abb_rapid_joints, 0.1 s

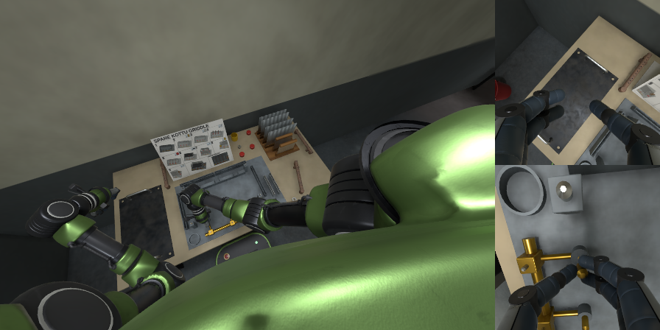R joints -45 18 57 27 -104 45, 344 113 63, 0 -1 -100, 100 1 0, 1, tips 0 -8 145, 12 10 146, -12 10 146. L joints 33 1 126 36 -99 97, 482 416 355, 32 30 -90, 57 -82 -6, 30, tips 0 24 146, 12 -23 147, -12 -23 147. Torso joints 816. Base. Camera 94 -21 1003, 44 -19 -88, -39 -92 0
T_ROB_R: MoveAbsJ [-45.2,18.0,56.9,27.4,-104.3,44.5], vmax, fine, tool0;
T_ROB_R: g_MoveTo 1.1;
T_ROB_R: Set_thumb [0.0,-8.2,144.6];
T_ROB_R: Set_index [11.5,9.7,146.4];
T_ROB_R: Set_middle [-11.5,10.3,146.2];
T_ROB_L: MoveAbsJ [32.6,1.1,126.5,36.1,-99.2,97.4], vmax, fine, tool0;
T_ROB_L: g_MoveTo 29.9;
T_ROB_L: Set_thumb [0.0,23.8,145.5];
T_ROB_L: Set_index [11.5,-23.3,146.7];
T_ROB_L: Set_middle [-11.5,-23.3,146.7];
Set_torso [815.8];
Set_base [0.0,0.0,0.0];

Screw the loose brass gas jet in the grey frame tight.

T_ROB_R: MoveAbsJ [-45.2,18.4,55.9,28.1,-103.1,44.5], vmax, fine, tool0;
T_ROB_R: g_MoveTo 0.0;
T_ROB_R: Set_thumb [0.0,-4.1,143.4];
T_ROB_R: Set_index [11.5,6.8,145.2];
T_ROB_R: Set_middle [-11.5,6.2,145.3];
T_ROB_L: MoveAbsJ [32.5,1.1,126.5,36.1,-99.2,97.4], vmax, fine, tool0;
T_ROB_L: g_MoveTo 30.0;
T_ROB_L: Set_thumb [0.0,23.9,145.2];
T_ROB_L: Set_index [11.5,-23.3,146.2];
T_ROB_L: Set_middle [-11.5,-23.3,146.2];
